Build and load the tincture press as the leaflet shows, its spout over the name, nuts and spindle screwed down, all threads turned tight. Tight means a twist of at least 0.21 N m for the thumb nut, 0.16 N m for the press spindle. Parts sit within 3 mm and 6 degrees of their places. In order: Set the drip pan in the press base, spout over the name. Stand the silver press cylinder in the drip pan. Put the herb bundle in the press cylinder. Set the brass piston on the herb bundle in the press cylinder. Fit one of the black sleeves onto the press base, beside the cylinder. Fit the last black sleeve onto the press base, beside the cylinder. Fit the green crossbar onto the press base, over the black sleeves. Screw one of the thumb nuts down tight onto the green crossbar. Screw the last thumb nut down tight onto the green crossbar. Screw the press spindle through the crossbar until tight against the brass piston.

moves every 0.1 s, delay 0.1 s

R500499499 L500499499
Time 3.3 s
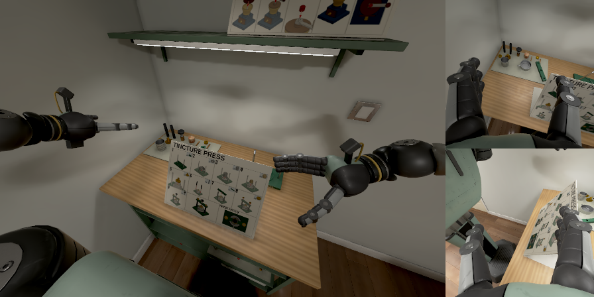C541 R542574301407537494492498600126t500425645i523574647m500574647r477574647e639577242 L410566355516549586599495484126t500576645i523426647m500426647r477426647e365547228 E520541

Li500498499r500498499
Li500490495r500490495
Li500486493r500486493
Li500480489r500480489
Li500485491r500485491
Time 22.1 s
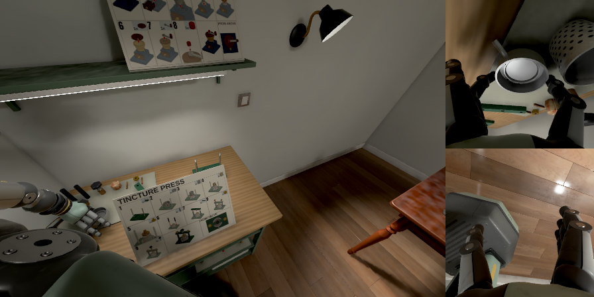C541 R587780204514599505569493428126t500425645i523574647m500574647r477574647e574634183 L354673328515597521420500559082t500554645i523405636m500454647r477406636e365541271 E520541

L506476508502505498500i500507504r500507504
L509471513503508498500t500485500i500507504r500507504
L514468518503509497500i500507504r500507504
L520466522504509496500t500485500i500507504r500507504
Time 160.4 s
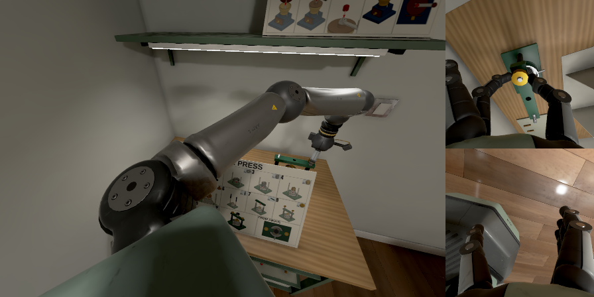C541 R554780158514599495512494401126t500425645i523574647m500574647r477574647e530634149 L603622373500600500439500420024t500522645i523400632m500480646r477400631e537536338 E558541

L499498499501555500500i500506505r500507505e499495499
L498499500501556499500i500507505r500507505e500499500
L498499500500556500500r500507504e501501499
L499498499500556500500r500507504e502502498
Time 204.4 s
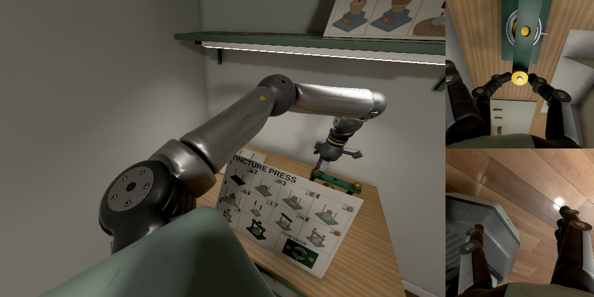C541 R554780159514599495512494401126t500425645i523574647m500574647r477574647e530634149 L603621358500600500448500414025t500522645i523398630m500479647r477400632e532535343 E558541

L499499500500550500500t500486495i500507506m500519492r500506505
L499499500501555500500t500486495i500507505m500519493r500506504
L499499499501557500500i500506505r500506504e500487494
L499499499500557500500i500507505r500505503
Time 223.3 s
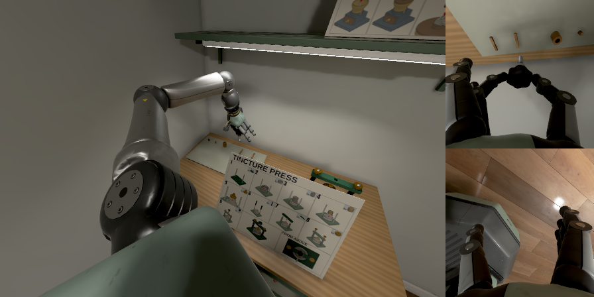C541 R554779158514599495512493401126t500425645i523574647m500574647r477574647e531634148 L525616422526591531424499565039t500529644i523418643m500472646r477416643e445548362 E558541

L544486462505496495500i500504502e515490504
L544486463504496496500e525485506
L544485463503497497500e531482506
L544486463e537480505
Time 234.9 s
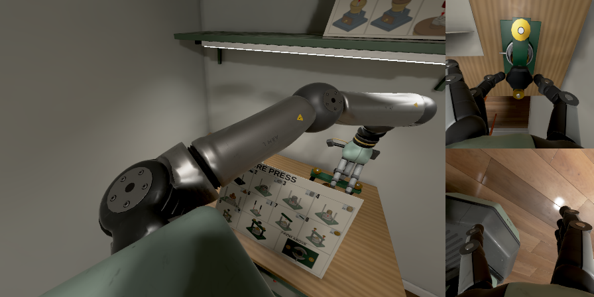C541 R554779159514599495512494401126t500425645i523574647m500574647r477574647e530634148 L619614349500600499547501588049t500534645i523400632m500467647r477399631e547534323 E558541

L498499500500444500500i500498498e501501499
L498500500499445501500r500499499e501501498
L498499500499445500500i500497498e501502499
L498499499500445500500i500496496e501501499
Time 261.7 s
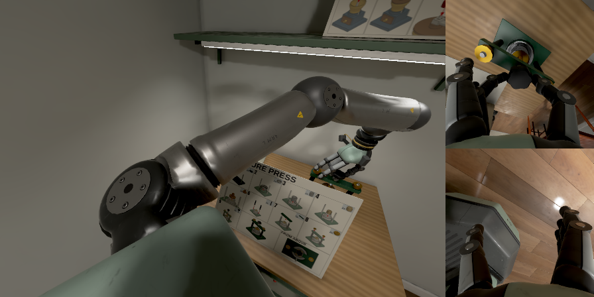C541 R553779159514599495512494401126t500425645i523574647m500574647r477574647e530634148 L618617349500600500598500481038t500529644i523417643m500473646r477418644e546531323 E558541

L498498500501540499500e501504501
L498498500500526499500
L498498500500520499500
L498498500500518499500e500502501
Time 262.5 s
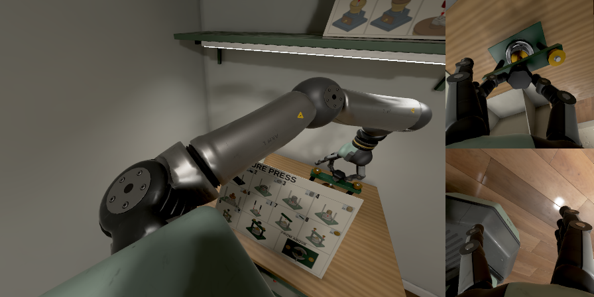C541 R553779159514599495512494401126t500425645i523574647m500574647r477574647e530634148 L618617349500600500546500411038t500529644i523417643m500473646r477418644e546531323 E558541

L498498500499511499500
hold
L498499500500498500500
hold
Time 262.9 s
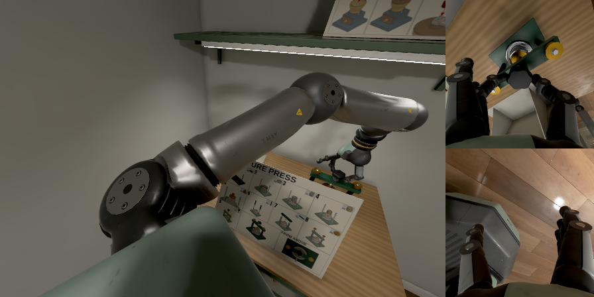C541 R553779158514599495512494401126t500425645i523574647m500574647r477574647e530634148 L618617349500600500531500405038t500529644i523417643m500473646r477418644e545529324 E558541

hold
hold
hold
L498499500500502500500
L498499500500505500500
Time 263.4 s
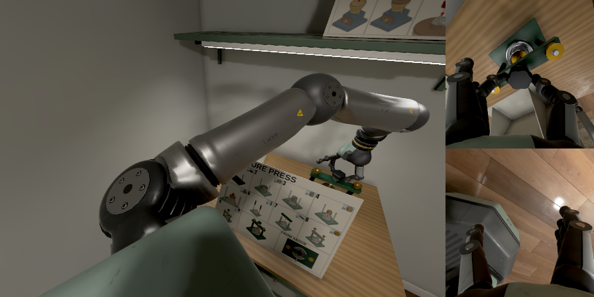C541 R554780159514599495512494401126t500425645i523574647m500574647r477574647e530634148 L618617349500600501533501406038t500529644i523417643m500473646r477418644e545530323 E558541

L498499500500507500500
L498499500500508499500
L498499500500507499500
L498499500500497500500
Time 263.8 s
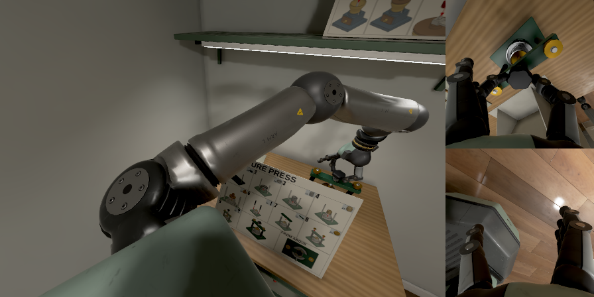C541 R553780159514599495512494401126t500425645i523574647m500574647r477574647e530634149 L618617349500600501524501403038t500529644i523417643m500472646r477418644e545529324 E558541

hold
hold
hold
hold
Lt500484495m500524492
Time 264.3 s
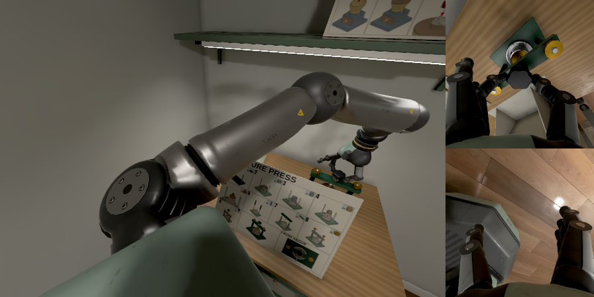C541 R554780159514599495512494401126t500425645i523574647m500574647r477574647e530634149 L618617349500600501527501404038t500529644i523417643m500472646r477418644e545529323 E558541

L498498500t500499500m500501500
Lt500501500m500500501
Lm500499500
Lt500500499
Lt500501500
L499498500t500504500i500499499m500496500r500499499
L499496500t500507500i500490493m500494500r500489493
L498493500i500485490r500487492
L498489499t500504500i500487491r500487491
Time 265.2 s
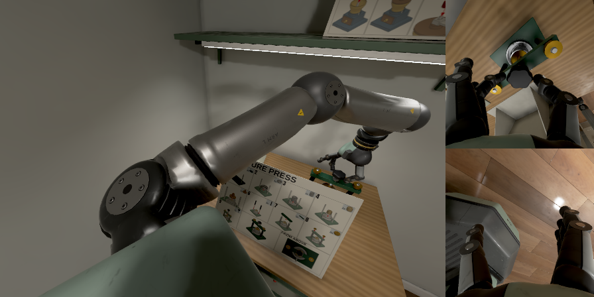C541 R554779159514599495512494401126t500425645i523574647m500574647r477574647e530634148 L618616349500600501528501404047t500533645i523417643m500468646r477417643e545529323 E558541

L498485495500499498500t500501500i500490493m500499500r500490492
L499483489501499496500i500493494r500492493
L499481482501500495500
L501480475501501495500i500498498
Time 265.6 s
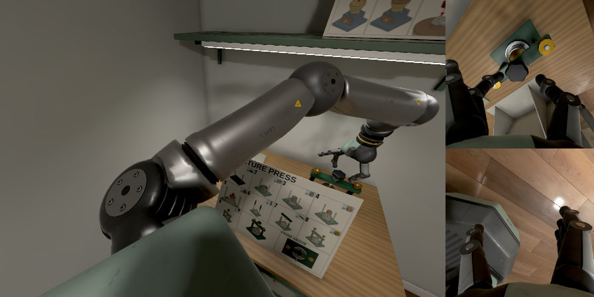C541 R553780159514599495512494401126t500425645i523574647m500574647r477574647e530634149 L618612348502600501528501404055t500538644i523401632m500464646r477402633e542524324 E558541

L503480468501501497500i500496496
L505482462i500496496
L506485460500501500500
L506487463499501502500i500496496r500499500
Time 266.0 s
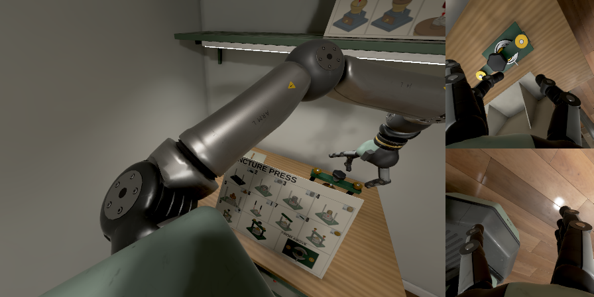C541 R554779158514599495512494401126t500425645i523574647m500574647r477574647e530634148 L621602333508600503527501404055t500537644i523401632m500464646r477398629e540516323 E558541

L505490470499501504500i500496496
L504492476499500505500
L502494484498499504500
L500496491498499503500i500496496
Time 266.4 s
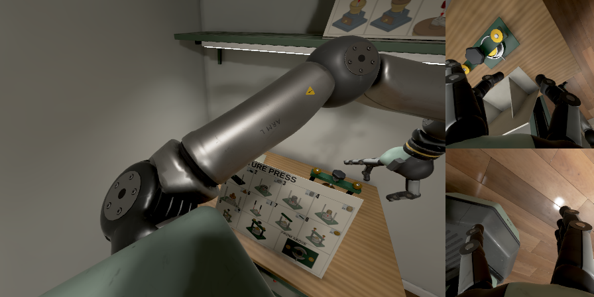C541 R554780159514599495512494401126t500425645i523574647m500574647r477574647e530634149 L624598320503600502526502404055t500537644i523401633m500464646r477397629e545515312 E558541

L499497497
hold
Li500496496
hold
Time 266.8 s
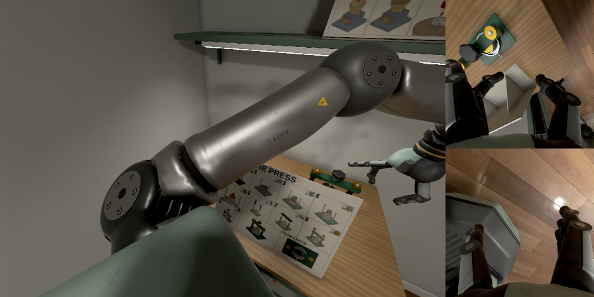C541 R554780159514599495512494401126t500425645i523574647m500574647r477574647e530634149 L624597317500600501527501404055t500537644i523402633m500464646r477397629e547516308 E558541

hold
Li500496496
hold
hold
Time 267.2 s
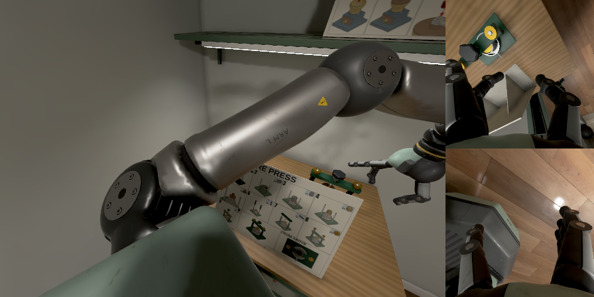C541 R554780159514599495512494401126t500425645i523574647m500574647r477574647e530634149 L624597317500600501527501404055t500537644i523402633m500464646r477397629e547516308 E558541

hold
Li500496496
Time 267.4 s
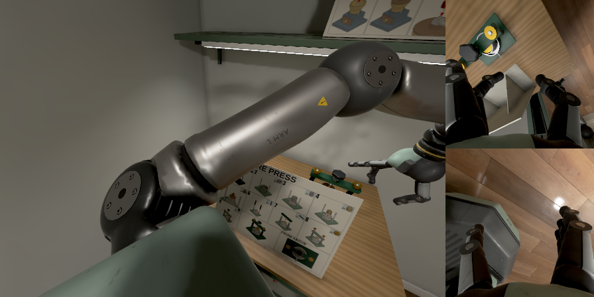C541 R554780159514599495512494401126t500425645i523574647m500574647r477574647e530634149 L624597317500600501527501404055t500537644i523402633m500464646r477397629e547516308 E558541

hold
hold
hold
Li500496496
hold
hold
hold
Li500496496
hold
hold
hold
Li500496497
hold
hold
Li500496496
hold
Li500496497
Li500497498
Li500497497
hold
Li500498498
done
